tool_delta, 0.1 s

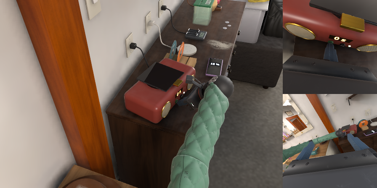R 684 389 590, -99 7 16, 17 26 95, 110. L 128 757 780, -57 71 41, 58 0 81, 0. Camera 1594, -3 67 74, 100 4 0

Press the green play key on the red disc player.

R500500500500500500500 L489499471500498500540
